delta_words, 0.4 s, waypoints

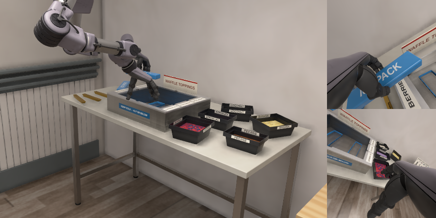R -82 413 1413, 0 100 0, 89 0 45, 96, tips 15 -12 123, 26 105 124, 5 106 125, -16 106 122, -40 102 103. L -109 447 2052, 7 100 -5, -65 0 -76, 46, tips 16 -18 124, 23 -80 125, 5 -79 125, -14 -78 122, -34 -77 110. Base. Camera 1427, 1 31 95, 100 -4 0

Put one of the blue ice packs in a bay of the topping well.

R right 0t500500500i500500500r500500500 L right 8 up 14 near 48 cw 27 close 15t502467490i499517497m500512497r500506499l500501500 B500500500
